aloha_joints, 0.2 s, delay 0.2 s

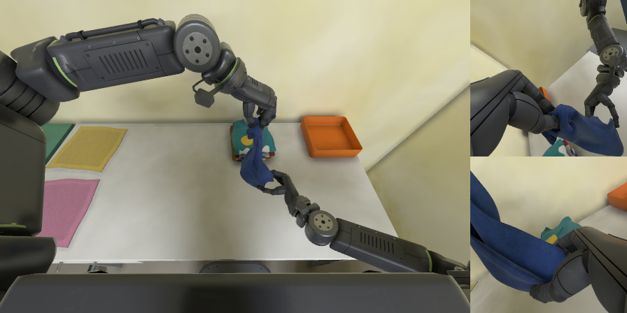R joints 4 59 -58 130 126 33 -7, 389 -90 927, 36 90 -26, 93 -37 0, 33, tips 13 11 105, 17 56 105, 3 59 105, -10 62 102, -24 90 84. L joints 100 30 -86 109 110 -53 -13, 414 -57 1138, 0 -10 -99, 0 99 -10, 2, tips 10 -28 106, 14 -42 105, 4 -43 105, -11 -39 103, -23 -40 92. Torso joints 763. Base. Head 0 54. Camera 126 -1 1423, 58 0 -81, 0 -100 0
[1.741, 0.521, -1.504, 1.903, 1.913, -0.930, -0.224, 0.03, 0.010, -0.028, 0.106, 0.014, -0.042, 0.105, 0.004, -0.043, 0.105, -0.011, -0.039, 0.103, -0.023, -0.040, 0.092, 0.065, 1.026, -1.006, 2.265, 2.201, 0.584, -0.121, 0.41, 0.013, 0.011, 0.105, 0.017, 0.056, 0.105, 0.003, 0.059, 0.105, -0.010, 0.062, 0.102, -0.024, 0.090, 0.084, 0.763, 0.000, 0.000, 0.000, -0.002, 0.948]

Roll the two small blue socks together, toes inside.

[1.741, 0.521, -1.504, 1.903, 1.913, -0.930, -0.223, 0.00, 0.015, -0.055, 0.095, 0.017, -0.029, 0.100, 0.004, -0.037, 0.102, -0.011, -0.039, 0.103, -0.023, -0.040, 0.092, 0.065, 1.026, -1.006, 2.265, 2.201, 0.584, -0.121, 0.25, 0.013, 0.017, 0.105, 0.017, 0.048, 0.105, 0.003, 0.051, 0.105, -0.010, 0.054, 0.102, -0.024, 0.090, 0.084, 0.763, 0.000, 0.000, 0.000, -0.001, 0.948]
